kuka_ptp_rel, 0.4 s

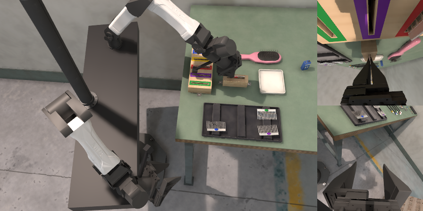R joints -48 -24 174 -1 45 100, 290 -333 60, 77 20 -61, 51 -76 40, 75. L joints 30 38 86 14 108 17, 557 59 54, 71 -6 -70, 11 99 2, 1. Camera 319 -657 1085, -6 50 -86, 100 -3 -9

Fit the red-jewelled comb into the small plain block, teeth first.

L: PTP_REL {A1 -0.18, A2 0.01, A3 0.00, A4 0.04, A5 -0.13, A6 -0.29}
L: GRIP(22.1)
